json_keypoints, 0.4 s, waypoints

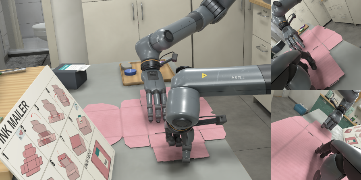R 481 -25 796, 2 4 -100, -1 100 4, 96, tips 17 -13 121, 29 106 123, 6 105 125, -18 107 121. L 448 243 788, 0 -11 -99, -1 99 -11, 30, tips 17 -13 110, 27 -75 109, 6 -44 75, -13 -40 66. Base. Camera 586 1177 1321, -2 -94 -35, -100 5 -7
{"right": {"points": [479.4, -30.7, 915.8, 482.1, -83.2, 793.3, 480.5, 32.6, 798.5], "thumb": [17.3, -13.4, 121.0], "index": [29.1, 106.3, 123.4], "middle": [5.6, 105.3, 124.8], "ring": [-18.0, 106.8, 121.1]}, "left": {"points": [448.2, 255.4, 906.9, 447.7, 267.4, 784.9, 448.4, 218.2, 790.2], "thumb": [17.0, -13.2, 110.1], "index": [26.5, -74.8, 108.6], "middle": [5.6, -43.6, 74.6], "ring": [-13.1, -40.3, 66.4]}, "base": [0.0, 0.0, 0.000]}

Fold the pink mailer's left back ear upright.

{"right": {"points": [480.1, -29.2, 902.8, 480.9, -85.8, 782.1, 479.8, 30.2, 783.5], "thumb": [16.3, -12.8, 121.2], "index": [29.1, 105.9, 123.5], "middle": [5.6, 112.7, 125.1]}, "left": {"points": [450.3, 255.1, 922.8, 450.0, 250.5, 801.6, 450.3, 216.6, 807.8], "thumb": [17.4, -21.7, 106.1], "index": [26.6, -74.8, 108.7], "middle": [5.6, -43.1, 74.7], "ring": [-13.1, -40.8, 66.7]}}
